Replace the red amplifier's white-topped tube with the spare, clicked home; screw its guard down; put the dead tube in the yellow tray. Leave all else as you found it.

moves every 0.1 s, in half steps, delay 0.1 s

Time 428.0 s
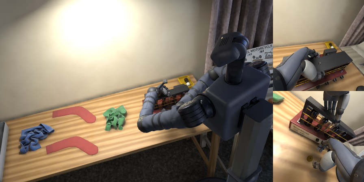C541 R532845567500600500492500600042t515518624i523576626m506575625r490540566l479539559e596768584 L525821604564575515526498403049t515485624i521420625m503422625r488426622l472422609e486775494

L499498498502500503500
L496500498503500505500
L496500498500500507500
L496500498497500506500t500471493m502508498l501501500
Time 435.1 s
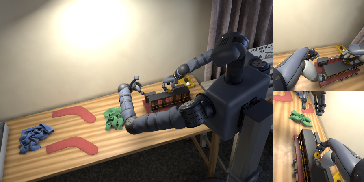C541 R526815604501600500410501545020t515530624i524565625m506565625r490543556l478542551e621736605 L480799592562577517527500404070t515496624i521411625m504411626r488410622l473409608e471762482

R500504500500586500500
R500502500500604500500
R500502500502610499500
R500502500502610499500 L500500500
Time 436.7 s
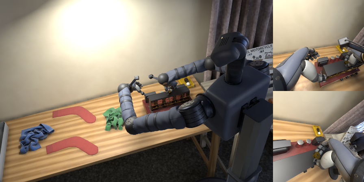C541 R525817604499600500551500586023t515527624i524566625m506565625r490543556l478542551e591752589 L480799592562577517527500404070t515496624i521411625m504411626r488410622l473409608e471762482

Rt500497500i500504500m500504500
Ri500502500
R499500503
R496500516t500499500i500501500r500498504l500499504
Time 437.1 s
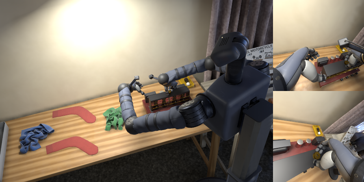C541 R526817604500600500551501586030t515525624i524569625m506569625r490543556l478542551e591752589 L480799592562577517527500404070t515496624i521411625m504411626r488410622l473409608e471762482

R493498532t500499500m501501500r500499503l500499503
R500498535
R508500533r500500502l500500502
R516500528t501507499
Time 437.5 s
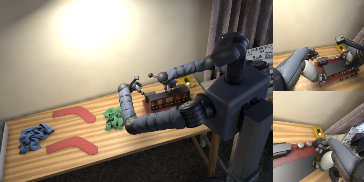C541 R525817609499600499551501586038t514517625i524570625m506570625r490542559l478541553e591751589 L480799592562577517527500404070t515496624i521411625m504411626r488410622l473409608e471762482

R524500521t499510499r500500502
R529500513t496512498r500500502l501500501
R532502502t493513498
R529502490t490509498r500499501
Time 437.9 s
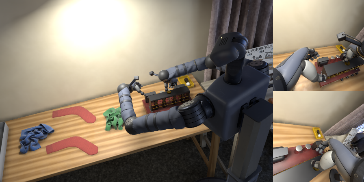C541 R527817613499600500551501586035t523521625i524570625m507570625r490542561l478541555e594750592 L480799592562577517527500404070t515496624i521411625m504411626r488410622l473409608e471762482

R520500479499498498500t489503499l500499501
R508500474t492498500
R496502474t496495501
R487502478t499494502
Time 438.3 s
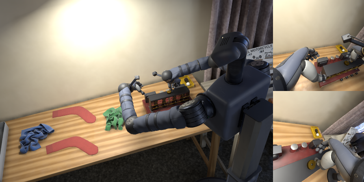C541 R532817610500600500551500586024t512532622i524570625m507570625r490541562l478540556e597751593 L481798592562577517526500404070t515496624i521411625m504411626r488410622l473409608e471762482

R482502481t501492502 L497500499
R477500488t504490502
R473498497t507490502
R475498508t510492502
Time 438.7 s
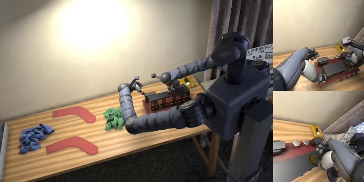C541 R529818607500600499551501586028t506527623i524570625m507570625r490541562l478540557e594751591 L481798592562577517526500404070t515496624i521411625m504411626r488410622l473409608e471762482

R482500520t511497501 L498502501
R491500528t510502501
R503498528t507505500
R514498524t503507500
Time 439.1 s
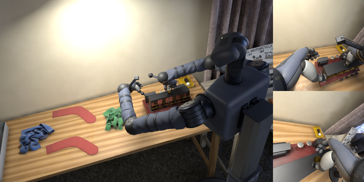C541 R525817609500600499551501586040t517515625i524570625m507570625r490541562l478540557e591750590 L480799592562577517527500404070t515496624i521411625m504411626r488410622l473409608e471762482

R520500518t500508499
R522500510t496510499
R524500502t494508499
R525500492t492507499
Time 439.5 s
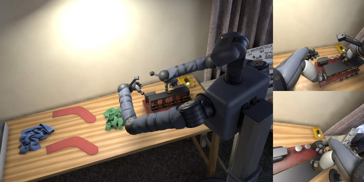C541 R528817613500600500551501586034t526521625i524570625m507570625r490541562l478540557e595750592 L480799592562577517527500404070t515496624i521411625m504411626r488410622l473409608e471762482

R521500481t490504499
R513500474t488499500
R501502469t488494500
R488502472t491491501
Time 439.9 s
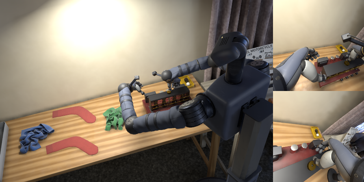C541 R532817611500600500552500586022t518533623i524570625m507570625r490541562l478540557e597750593 L481799592562577517526500404070t515496624i521411625m504411626r488410622l473409608e471762482

R480502477t495489501
R473502486t500488502
R474502495t504488502 L497500499
R483500498t507491502
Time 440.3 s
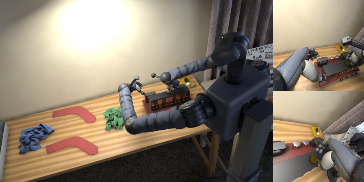C541 R528817607500600499551501586032t505523623i524570625m507570625r490541562l478540557e593751591 L481798592562577517526500404070t515496624i521411625m504411626r488410622l473409608e471762482

Rt510496502 L499500503
Rt508500501
R501500502t506503500
Rt504505500 L502500499
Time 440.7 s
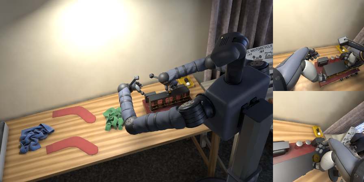C541 R527817607500600499551500586039t514516625i524570625m507570625r490541562l478540557e592750590 L480799592562577517527500404070t515496624i521411625m504411626r488410622l473409608e471762482

Rt502506500
R498500504t501507500
R492500514t501508499
R493500523t501509499
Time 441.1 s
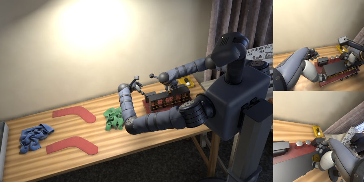C541 R526817607500600499551500586038t516517625i524570625m507570625r490541562l478540557e592750590 L480798592562577517527500404070t515496624i521411625m504411626r488410622l473409608e471762482

R499500526t501510499
R509500527t500511498
R519500524t498512498
R526500517t496512498e522506513
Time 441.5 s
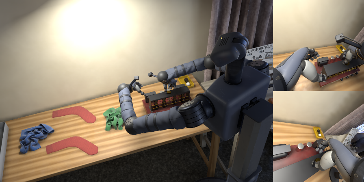C541 R525817611500600499551501586037t519519625i524570625m507570625r490541562l478540557e591750590 L480799592562577517527500404070t515496624i521411625m504411626r488410622l473409608e471762482

R529500506t494509498
R526500494t492505499
R519500484t494499500
R511500480t496496500
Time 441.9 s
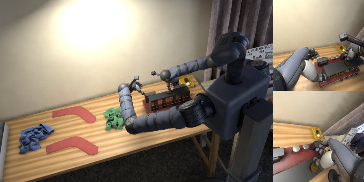C541 R530817613500600500551501586023t516532623i524570625m507570625r490541562l478540557e596750593 L481799592562577517526500404070t515496624i521411625m504411626r488410622l473409608e471762482

R500502477t497494501
R492502479t499493501
R485502479t500490502
R478502483t502488503
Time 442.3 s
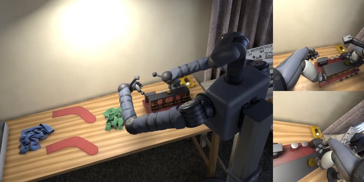C541 R532817609500600500551500586022t511533622i524570625m507570625r490541562l478540557e597751593 L481799592562577517526500404070t515496624i521411625m504411626r488410622l473409608e471762482

R472500488t504486503
R469500499t508487503
R473500514t511492502 L496502500
R486500524t510498501
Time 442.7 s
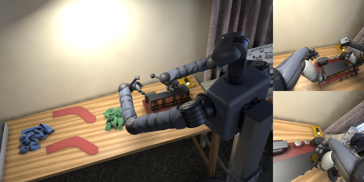C541 R527817606500600499551501586036t509519624i524570625m507570625r490541562l478540557e592751590 L481798592562577517527500404070t515496624i521411625m504411626r488410622l473409608e471762482

R499498526t506502500
R510498524t503504499
R517500520t501506499
R520500514t498509499
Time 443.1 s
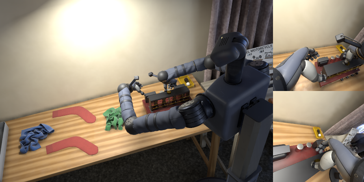C541 R526817611500600499551501586041t520514625i524570625m507570625r490541562l478540557e591750590 L480799592562577517527500404070t515496624i521411625m504411626r488410622l473409608e471762482

R524500505t495511499
R526500496t493510499
R525502487t491509499
R521502476
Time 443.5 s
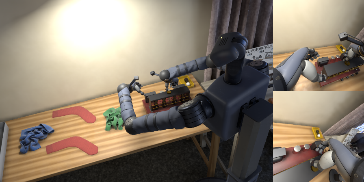C541 R529817613499600500551500586032t527523624i524570625m507570625r490541562l478540557e595750593 L480799592562577517527500404070t515496624i521411625m504411626r488410622l473409608e471762482

R509502469t487499500
R493502469t487494500
R482502473t490491501
R475502482t495488502
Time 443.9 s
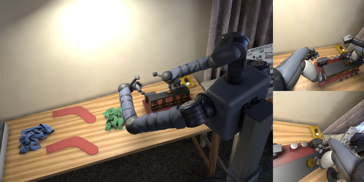C541 R532817609500600500551500586021t513534622i524570625m507570625r490541562l478540557e596751593 L481798592562577517526500404070t515496624i521411625m504411626r488410622l473409608e471762482

R473502490t501487503
R475502501t505489502
R478500510t509493502
R486500520t511498501
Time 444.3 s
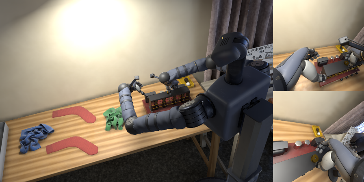C541 R527817607500600499551501586035t504520624i524570625m507570625r490541562l478540557e592751590 L481798592562577517527500404070t515496624i521411625m504411626r488410622l473409608e471762482

R496500525t511503501
R506500526t510507500
R517500525t507510500
R523500519t503513499
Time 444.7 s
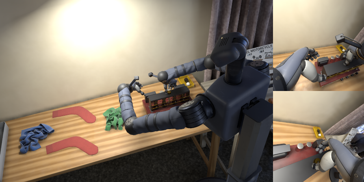C541 R525817610500600499550501586043t516512625i524570625m507570625r490541562l478540557e591750590 L480799592562577517527500404070t515496624i521411625m504411626r488410622l473409608e471762482

R527500510t498515499
R527500498t495514498
R524500486t493510499e518510508
R516500476t491504499
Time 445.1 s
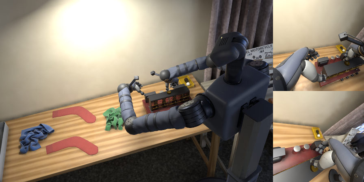C541 R530817613500600500551500586027t525528623i524570625m507570625r490541562l478540557e596750593 L480799592562577517527500404070t515496624i521411625m504411626r488410622l473409608e471762482

R504502472t490499500
R494502474t490495501
R484502477t492491501
R475502482t496488502
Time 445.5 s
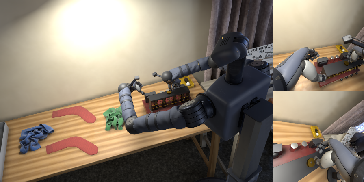C541 R531817609500600500551500586020t512535622i524570625m507570625r490541562l478540557e596751592 L481798592562577517526500404070t515496624i521411625m504411626r488410622l473409608e471762482

R472502488t500486503
R475500494t505485503
Rt510487503
Rt512493502
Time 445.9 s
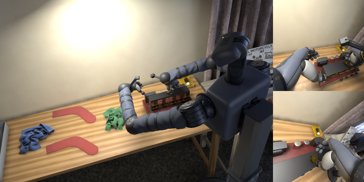C541 R528817606500600499551501586032t504523623i524570625m507570625r490541562l478540557e593751590 L481798592562577517526500404070t515496624i521411625m504411626r488410622l473409608e471762482

R498500504t510498501
Rt507501500
Rt501505499
Rt498507499
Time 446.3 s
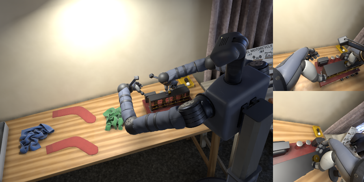C541 R526817607500600499551501586039t518516625i524570625m507570625r490541562l478540557e592751590 L480799592562577517527500404070t515496624i521411625m504411626r488410622l473409608e471762482

R503500501t497508499 L500500500
Rt497508499
Rt497509499
Rt497510499
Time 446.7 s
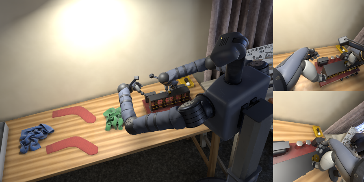C541 R526817606500600499551500586037t517518625i524570625m507570625r490541562l478540557e592751590 L480799592562577517527500404070t515496624i521411625m504411626r488410622l473409608e471762482

Rt497510499
R504498502t497507499r500499504l501499503
R500500496t498506499r500499503
R496500489500492500500t498506499r500500502l500500502
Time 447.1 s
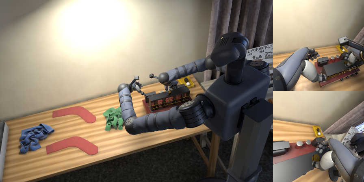C541 R526817606500600499551501586036t516519625i524570625m507570625r490540565l479539558e592751590 L480799592562577517527500404070t515496624i521411625m504411626r488410622l473409608e471762482

R497500490500454500500t498506499r500500501
R500498496500414500500
R502498499500396500500t500501500m500501501
R503500501500392500500
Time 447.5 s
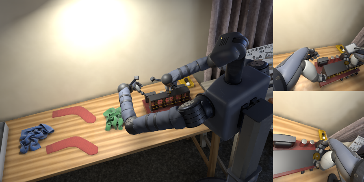C541 R525817605500600500520500598030t514525624i524570625m507570625r490540566l478539559e597749594 L480799592562577517526500404070t515496624i521411625m504411626r488410622l473409608e471762482

R503500501498390501500t500499500e586476540
R502500499498390501500t500504500i500497500m500496500
R499498498499392503500i500496500m500494499
R501498497498398501500i500496500m500495500
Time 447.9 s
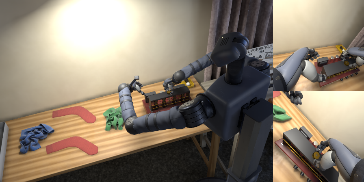C541 R526817605501600500434501575027t515526624i524569625m507569625r490540566l478539559e618741604 L480799592562577517527500404070t515496624i521411625m504411626r488410622l473409608e471762482

R500498500499434503500t500504500i500496500m500495500
R498498501499476503500t501502500i499499500m500499500
Rt501508498i499496499m500498498r500501498l501500498
R499500498500504500500t502514495i499493498m500495497r500500497
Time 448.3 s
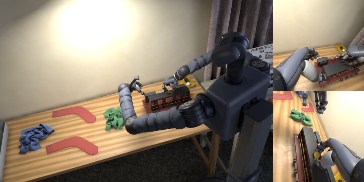C541 R526817605501600500410500544022t515528624i524567626m506565625r490540566l478539559e621737605 L480799592562577517527500404070t515496624i521411625m504411626r488410622l473409608e471762482

R499500498500542500500t501510497i499495499m500496499r500500497l501501497
R499498498500584500500t501510497i499494498m500496499r500500497
R497498499501604502500t502512497i499493498m499495499r500500497l500500498
R497498499501610502500t502514496i499492498m499494498r500500497l500500498
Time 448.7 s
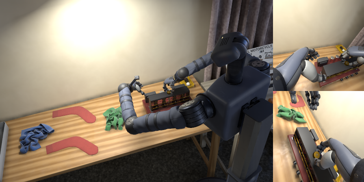C541 R526817605501600499428501570020t514530624i524567625m507564625r490540563l479540556e618741604 L481799592562577517527500404070t515496624i521411625m504411626r488410622l473409608e471762482

R498498501500610500500t503516495i499492498r500500497l500500498
R499498503502610499500r500500497l500501498
R499498503502610499500r500501497l500501498
R499498503501600497500t504513497i499495499m500496499
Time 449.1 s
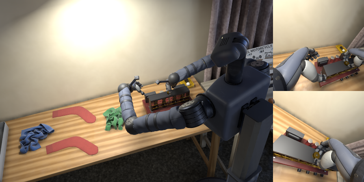C541 R526817604499600499501501600019t513529624i524565625m506563624r490540559l479540554e602749597 L480798592562577517527500404070t515496624i521411625m504411626r488410622l473409608e471762482

R499498503501528497500t502505499i500498500m500499500r500500501l500499500
R500498504502444499500t501499500i500501500m500501500l500499501
R503498505501402502500t501498500i500502500m500501500
R502498503500392500500t500497500i500503500m500503500
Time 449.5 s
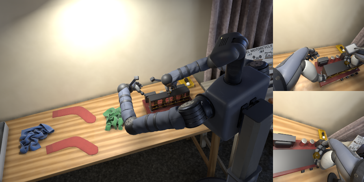C541 R525817604500600500521500598022t512528624i524566625m506564625r490540559l478540553e598750594 L480799592562577517527500404070t515496624i521411625m504411626r488410622l473409608e471762482

R501500502500390500500t500497500i500504500m500504500
R500500500500390500500t502501500i499497500m501497500r500500507l501499506
R502500499500392500500t502500500
R502498499498398501500
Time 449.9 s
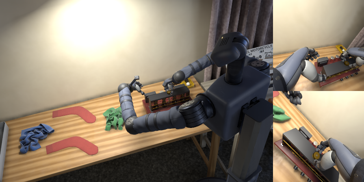C541 R526817605501600500443500582027t513525624i524568625m506566625r491540561l479539555e614742602 L480799592562577517527500404070t515496624i521411625m504411626r488410622l473409608e471762482

R502498499498432501500t501501500i500500499m500500499
Rt501507499i500497499m500498499r500500499l500500499
R500500496498530501500t501513497i499493498m500495498r500500497l500500498
R500500496498578501500t502516496i499491498m499493497l501500497
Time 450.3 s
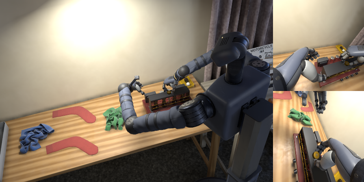C541 R526817605501600500411501546023t515527624i524567625m506564625r490540566l479539559e621737605 L480799592562577517527500404070t515496624i521411625m504411626r488410622l473409608e471762482

R499498498501602502500m499493497r500500497
R499498498503610501500i499491498m500492497r499500497l501501497
R497498499502612499500t506514496m500493498
R497498499500610500500m500494498r500500497l500500498
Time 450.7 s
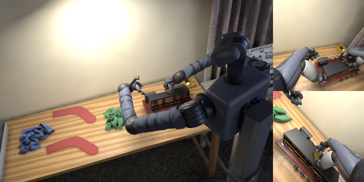C541 R526817605500600500459500591018t512530623i524565625m506562624r490540562l480539556e612745601 L481799592562577517527500404070t515496624i521411625m504411626r488410622l473409608e471762482

R498498501500610500500t509515496i498493498l500500498
R498498501502608499500t511515496r500501497l500500498
R496498500502574499500
R494498501502530499500t515514496i499493498m500498499l500501499
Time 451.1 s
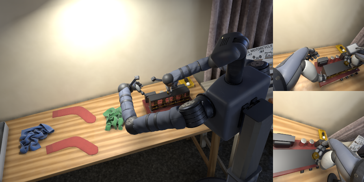C541 R527817604500600499538501592015t507531623i524564625m506559623r490540559l479540553e595751592 L481798592562577517527500404070t515496624i521411625m504411626r488410622l473409608e471762482

R493498504500508500500
Rt515513496i499492497m500499500r500501499l500501499
Rt513511497i498493498
R491496505t506504499i499497499
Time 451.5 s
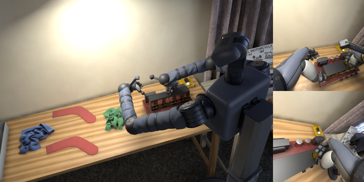C541 R527818604500600499550501586013t508533622i524564625m506558623r490541557l478541552e592752590 L481798592562577517527500404070t515496624i521411625m504411626r488410622l473409608e471762482

R490494506t500499500i500501500m500501500r500499501l500500501
R491494505t500498500i500502500m500502500
R493492504t501498500i500503500m500504500
R495474503501500502500t501497500i500504500m500504500e498478508
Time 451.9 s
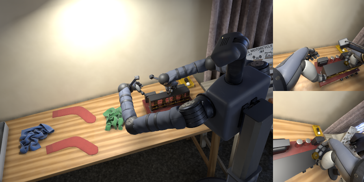C541 R526817604500600499550501586017t506530623i524566625m506559623r490541558l478541552e592752590 L481798592562577517527500404070t515496624i521411625m504411626r488410622l473409608e471762482

R501452502499500503500t504489501i500510500m500514500r500500502l500500502e504460519
R515444498495500512500t506483501i500515500m500520501r500500504
R531446493494500525500t506486501i500511500m500516501l501498503
R542456492491500531500t504492501m500508501l501498503
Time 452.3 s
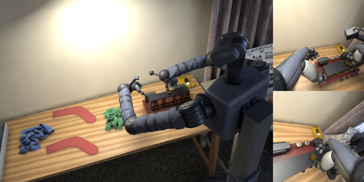C541 R526809604496600498550504586040t510520623i524576625m506574624r490541560l478541554e595746594 L480799592562577517527500404070t515496624i521411625m504411626r488410622l473409608e471762482

R542464492489500532500r500500502l500500502
R539470491490500534500r500500502l500500502
R539470491490500534500r500500502
R539470491489500532500m500501500r500500502l501499502
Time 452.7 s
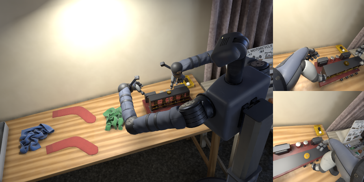C541 R534800602471595492547521586055t514512624i524581625m506582625r490541563l478540557e614745602 L481799592562577517527500404070t515496624i521411625m504411626r488410622l473409608e471762482

R539470491489500532500r500500502l500500502
R534476491491500528500
R526482494494500522500l500500501
R514490496495500512500t501500500
